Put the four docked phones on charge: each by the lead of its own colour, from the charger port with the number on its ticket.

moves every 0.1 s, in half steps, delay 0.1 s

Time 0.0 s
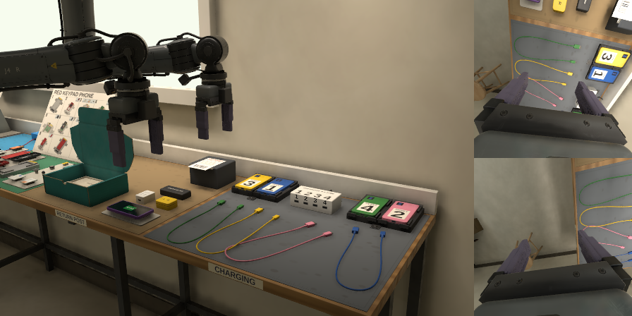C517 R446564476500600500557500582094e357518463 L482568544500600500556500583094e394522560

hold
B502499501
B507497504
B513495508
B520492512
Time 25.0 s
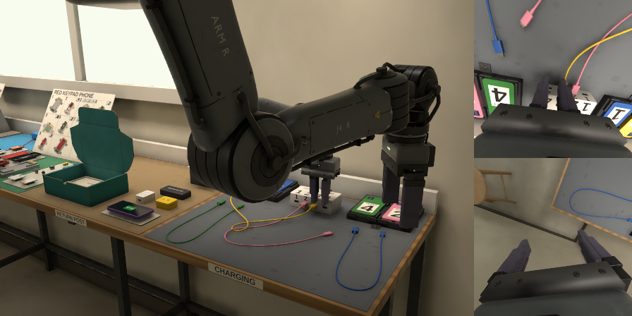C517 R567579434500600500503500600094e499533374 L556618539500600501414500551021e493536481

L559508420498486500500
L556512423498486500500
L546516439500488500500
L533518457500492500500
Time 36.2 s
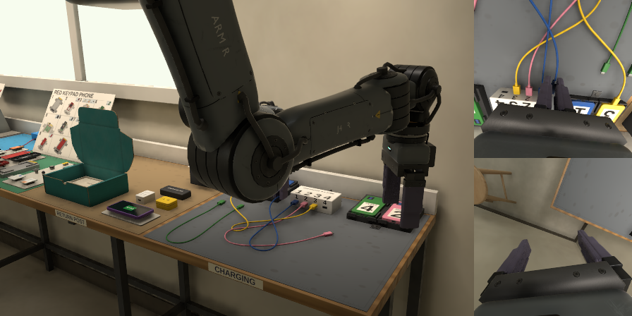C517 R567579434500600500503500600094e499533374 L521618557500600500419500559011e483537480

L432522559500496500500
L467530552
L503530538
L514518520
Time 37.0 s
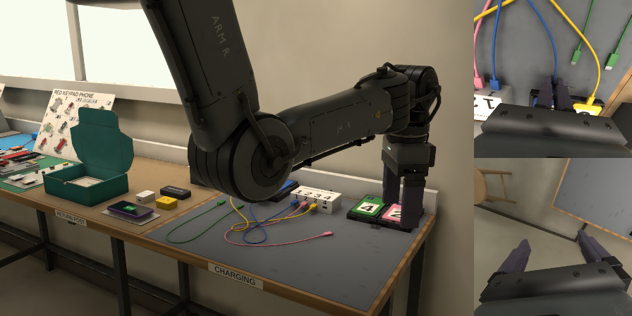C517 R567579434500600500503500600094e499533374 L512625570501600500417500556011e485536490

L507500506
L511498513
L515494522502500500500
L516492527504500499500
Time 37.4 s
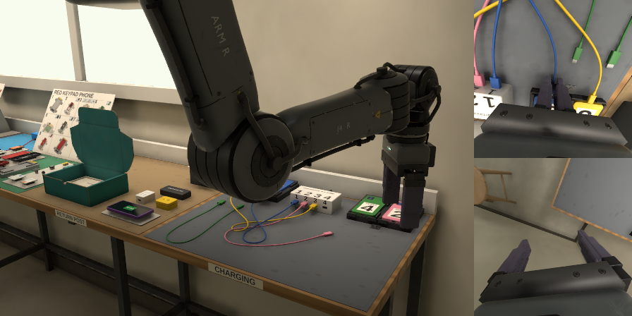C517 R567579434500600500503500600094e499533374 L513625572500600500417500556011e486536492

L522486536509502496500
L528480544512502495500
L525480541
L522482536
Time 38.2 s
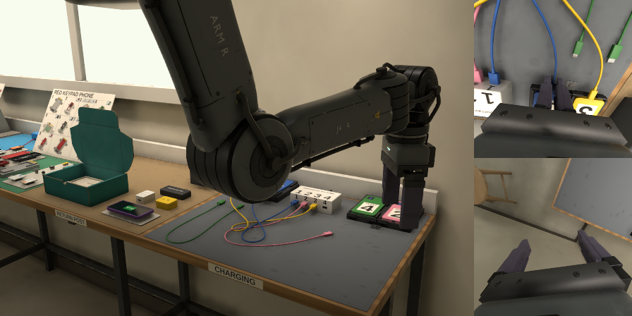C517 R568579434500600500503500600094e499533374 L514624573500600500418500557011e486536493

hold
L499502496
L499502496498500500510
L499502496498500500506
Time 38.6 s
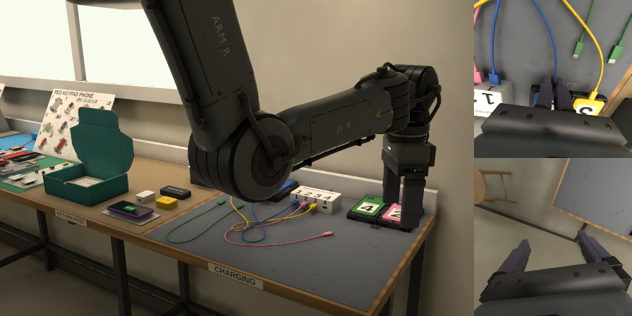C517 R568579434500600500503500600094e499533374 L514625573500600501418500557011e486536493

hold
L497502495500500502500
hold
L499500498
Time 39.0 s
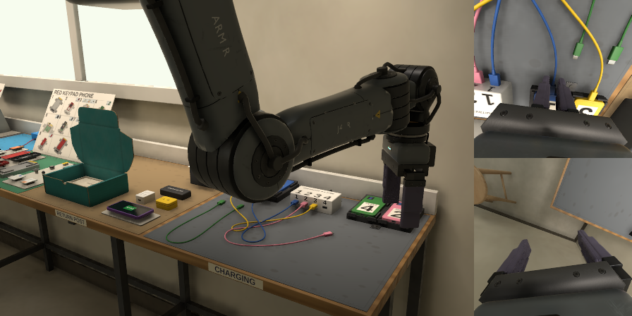C517 R567579434500600500503500600094e499533374 L513625572500600500418500557017e486536493

L502494500
L506476493
L512462478500504500500
L531470450500514500500
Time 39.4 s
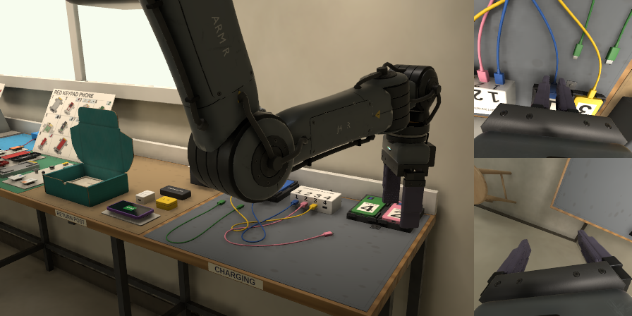C517 R567579434500600500503500600094e499533374 L515620570500600500418500558017e485536489

L552486422500522500511
L562496408498526500500
L560500406498526500500
L560502408500526500500
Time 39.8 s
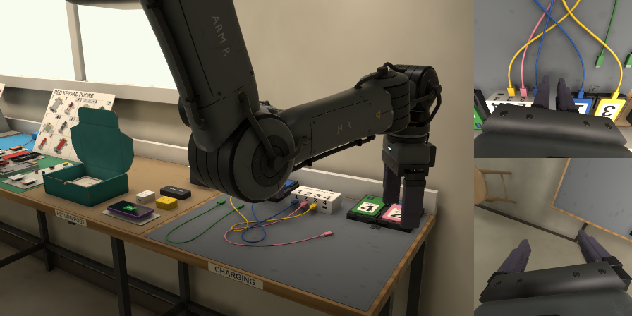C517 R567579434500600500503500600094e499533374 L527618552500600500430500572026e481537478

L560504408500526500500
L560502408500526500500
L560502408500526500500
L559506410498526500500
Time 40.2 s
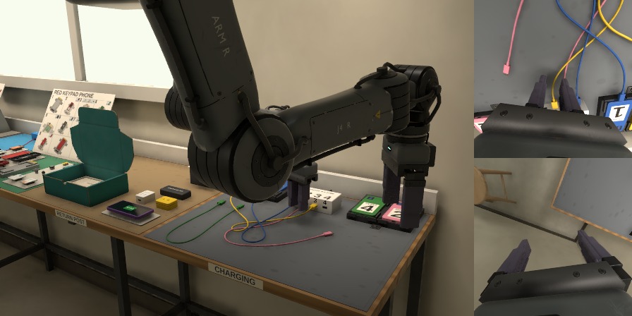C517 R567579434500600500503500600094e499533374 L538619534499600501444499583028e477537474

L558508413498526500500
L548514429500522498500e505500497
L533520448500516498500
L517514471498508500500
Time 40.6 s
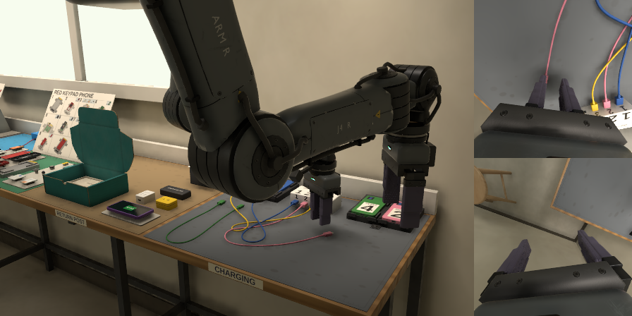C517 R567579434500600500503500600094e499532374 L550621516500600501459499591028e475537473

L506504493
hold
hold
L498520500500502500494
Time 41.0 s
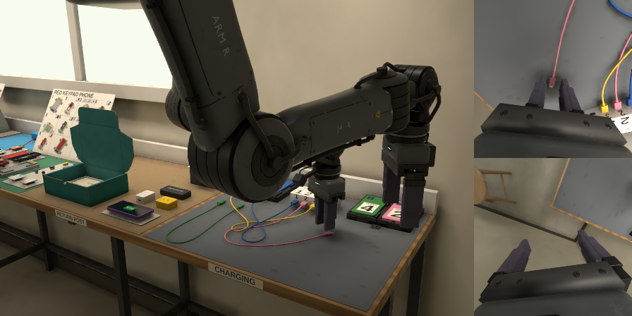C517 R567579434500600500503500600094e499532374 L551622514500600500461500592028e477537473

L500536500500504500500
L500534500
L501522502
L500512502
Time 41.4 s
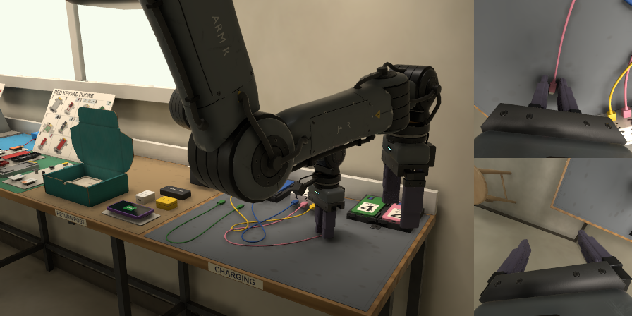C517 R567579434500600500503500600094e499532374 L551629514500600500463500593022e479537474

hold
L500502500500500500478
hold
hold
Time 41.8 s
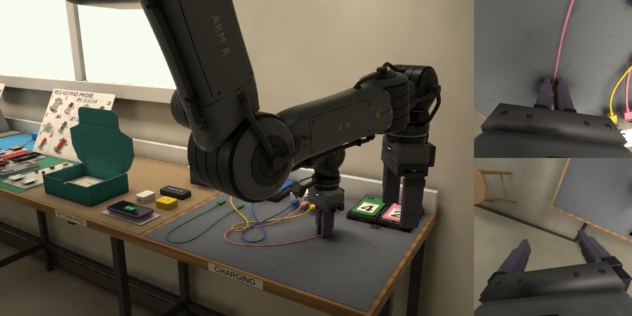C517 R567579434500600500503500600094e499532374 L551629515500600500463500593011e479537474

hold
hold
hold
L504478499500494500500
L513454499500488500500
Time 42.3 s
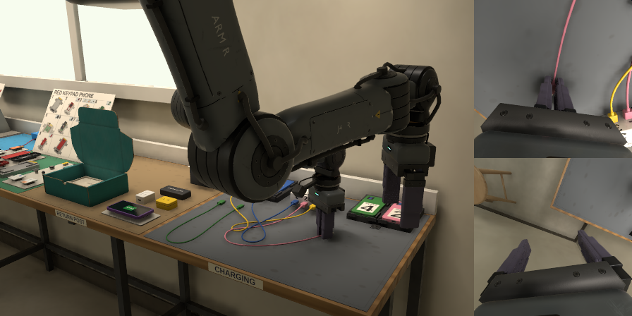C517 R567579434500600500503500600094e499532374 L551629514500600500462500593011e479537474

L538446497500478500500
L563454495500468500500
L584470492500464500500
L591488491500464500500
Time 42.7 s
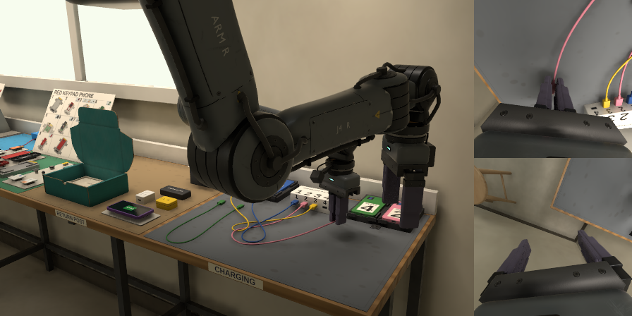C517 R567579434500600500503500600094e499532374 L564618513500600500442500582011e486537475

L593498492500464500500
L592502494500464500500
L590512495500466500500
L582522502500470500500
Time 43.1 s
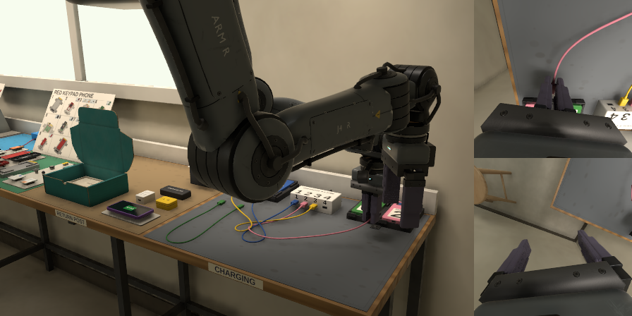C517 R567579434500600500503500600094e499532374 L584619512500600500422500563011e507533479

L558528514500482500500
L531530524
L510520519
hold
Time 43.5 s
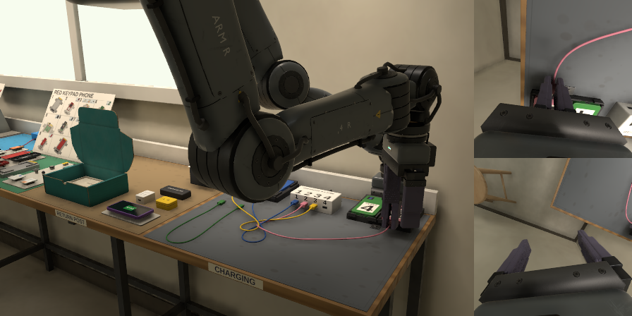C517 R568579434500600500503500600094e499532374 L593625515499600500418500557011e520528483

hold
hold
hold
L504500507
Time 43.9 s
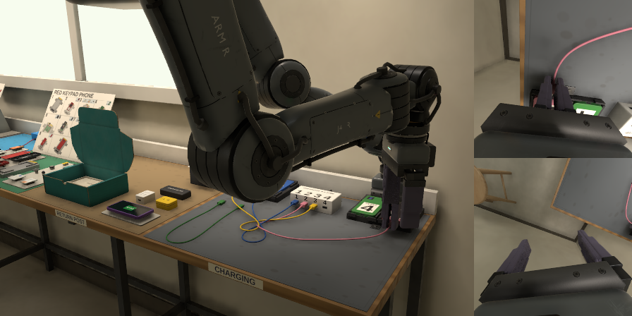C517 R567579434500600500503500600094e499532374 L593625515500600500418500557011e520528483

L509500515
L515496522502498499500
L518494527505498497500
L522488536506498493500
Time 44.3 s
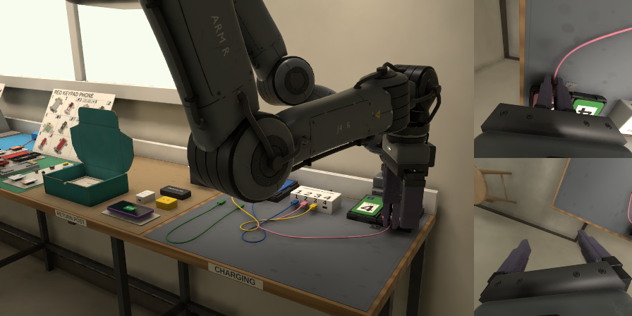C517 R567579433500600500503500600094e499532374 L595625518500600501417500556011e523526486

L524482543508498492500
L526482544
L525482539
L512490519505500495500
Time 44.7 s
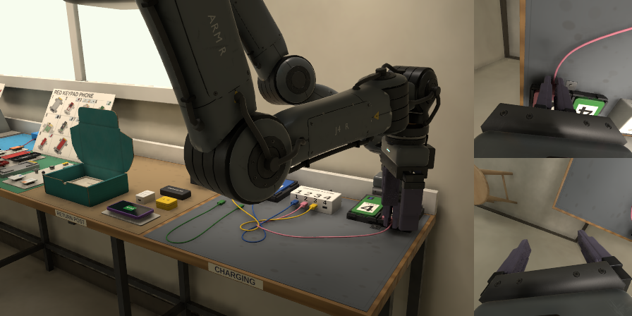C517 R567579432500600500503500600094e499532374 L595625518500600500417500556011e524526486

L500500498502500499500
L497502495500500500500
L497502495
hold
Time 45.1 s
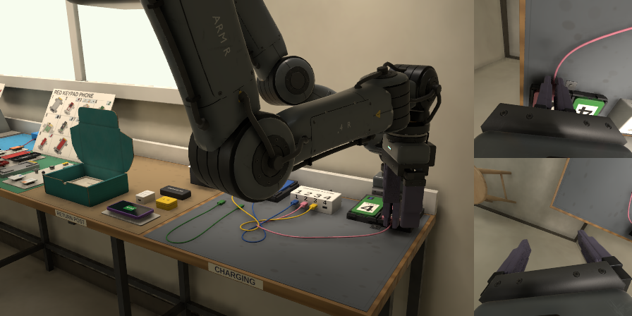C517 R568579434500600500503500600094e500532375 L594625518501600500417500556011e522527485

hold
L499502498500500502510
L499502496500500502506
hold
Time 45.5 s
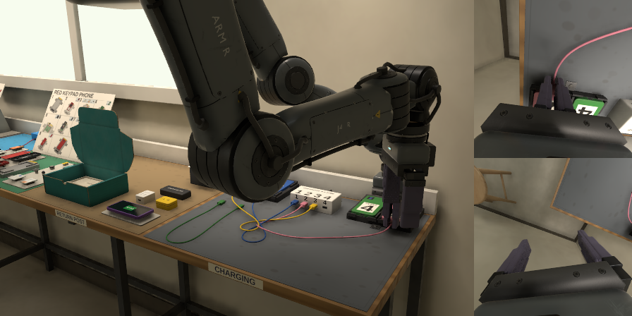C517 R568579434500600500503500600094e499532374 L594625518500600500417500556011e523527485

hold
hold
L500500500
L500494502
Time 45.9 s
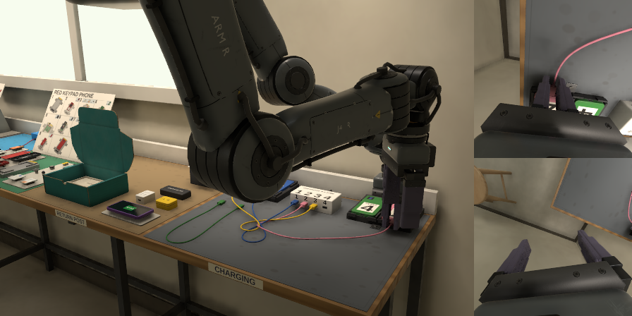C517 R567579434500600500503500600094e499532374 L594625517500600500417500556017e523527485

L495478505
L482464506
L451468515
L418482525500500500497
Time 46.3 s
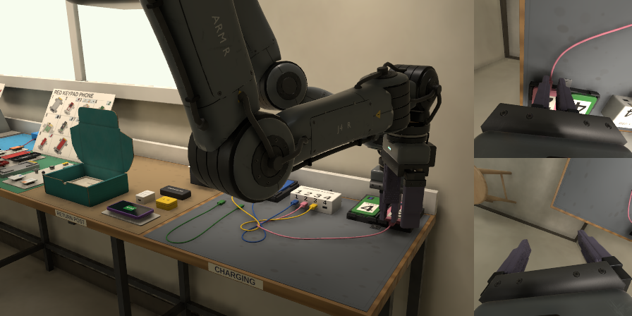C517 R568579434500600500503500600094e499532374 L590619519500600500417500556017e515531483

L399494533
L399500535
L401502535500498500500
L401502533
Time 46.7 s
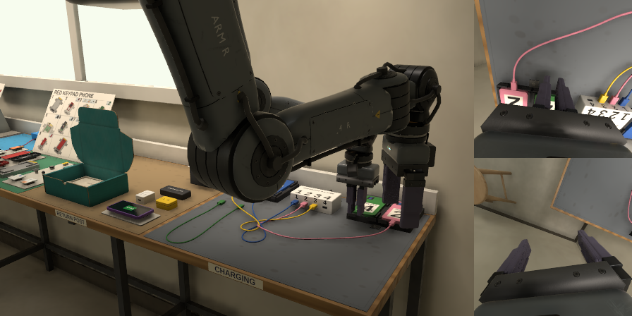C517 R567579434500600500503500600094e499532374 L570618525500600500417500556014e500535480

L399502533
L401502533
L403502534
L403502534
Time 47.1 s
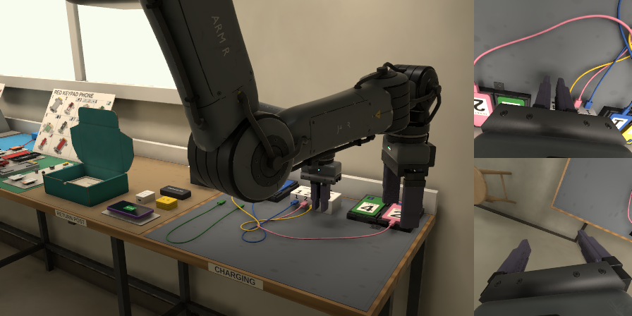C517 R567579434500600500503500600094e499532374 L546618534500600500417500556014e484537473

L402502531500498500500
L401502533
L401502533
L401500533
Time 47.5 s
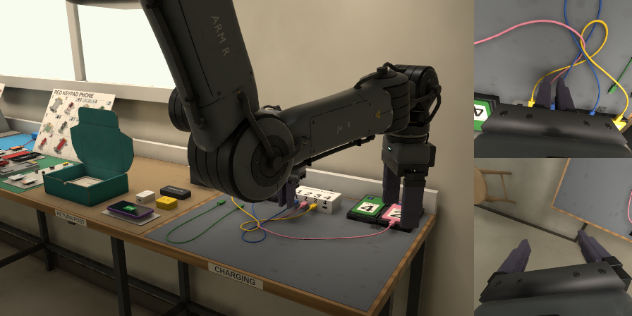C517 R567579434500600500503500600094e499532374 L524619541501600500416501555014e479536468

L402500531
L402502531500498502500e484498498
L404506532e482500508
L406508532e491502510
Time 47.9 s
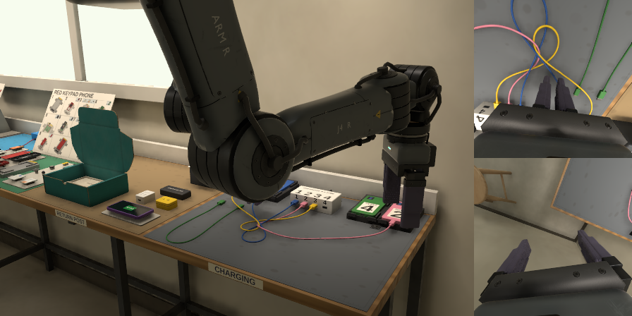C517 R567579434500600500503500600094e499532374 L502619548500600500416500554014e476536467

L428514525e499502512
L450520519
L473514510
hold
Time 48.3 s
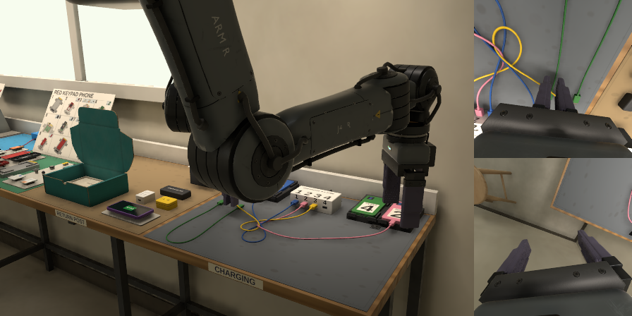C517 R567579434500600500503500600094e499533374 L490622553500600500416500554014e476536469

hold
hold
L500514500
L500528500
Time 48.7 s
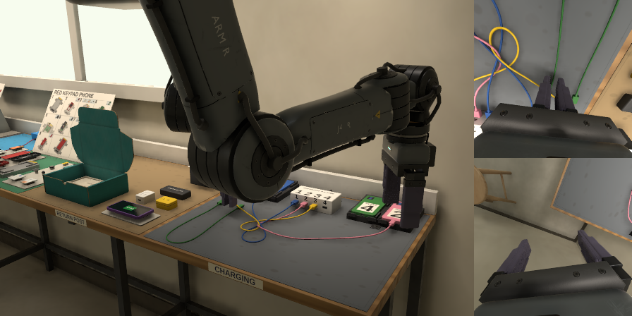C517 R567579434500600500503500600094e499533374 L490624552500600500416500554014e475536470

L500532500
L502530500
L502518500
hold
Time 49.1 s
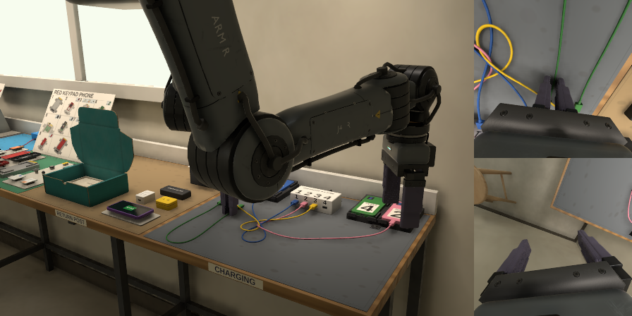C517 R567579434500600500503500600094e499532374 L490629552500600500416500554014e475536472

hold
L500502500500498500486
hold
hold
hold
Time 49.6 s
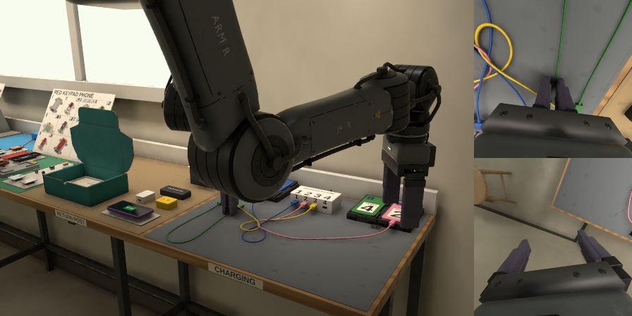C517 R567579434500600500503500600094e499532374 L490629552500600500416500554011e475536472

hold
hold
hold
hold
Le487500503
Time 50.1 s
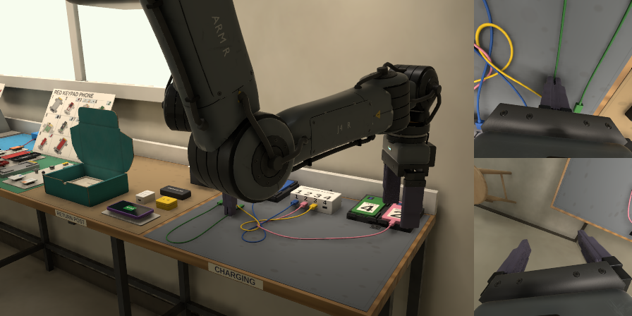C517 R568579434500600500503500600094e499533374 L490629552500600500416500554002e475536472

Le469498511
Le456494520
L498502501500500500500e450492527
Le449490531
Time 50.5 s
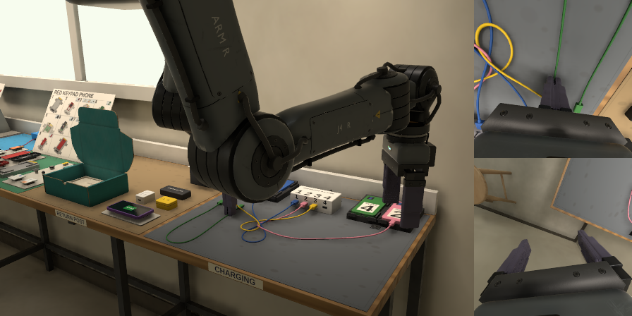C517 R568579434500600500503500600094e499532374 L490629552500600500416500554002e467536476

Le450490535
Le449486539
Le450484545
Le449480549
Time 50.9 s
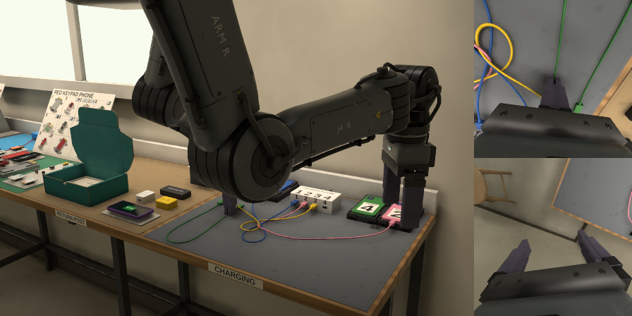C517 R567579434500600500503500600094e499533374 L490629552500600500416500554002e456533484

Le452476554
L496502499e454472553
L491500487500498500500e459476531
L483498475500496500500e468486496
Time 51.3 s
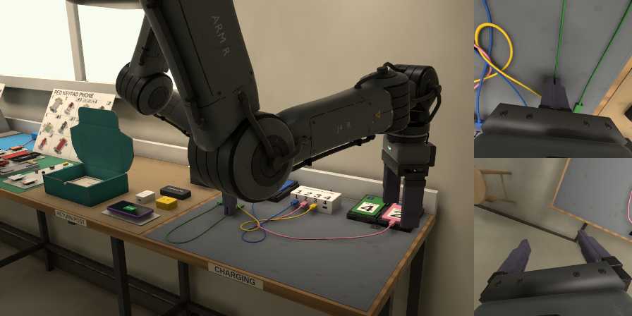C517 R568579434500600500503500600094e499532374 L489629552500600500415500553002e446528494

L480498466500494500500
L479500462500494500500
L479500462500494500500
L479500462500492500500
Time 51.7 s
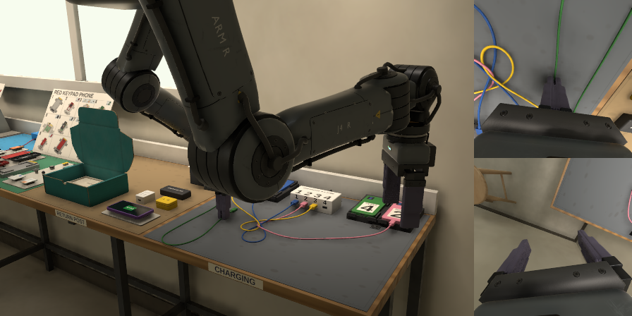C517 R567579434500600500503500600094e499533374 L485629544500600500413500549002e441526487

L478500466500492500500
L482500471500494500513
L490500483
hold
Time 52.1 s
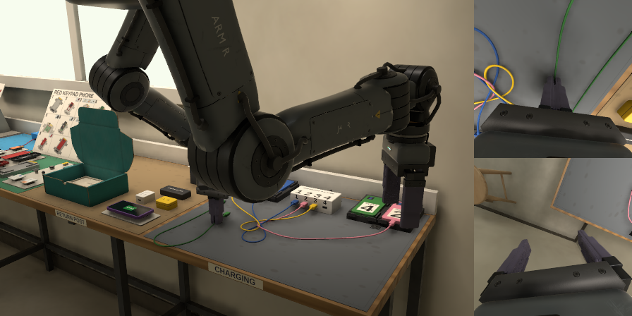C517 R567579434500600500503500600094e499533374 L481629537500600500411500545002e438525481

hold
hold
hold
L500496500
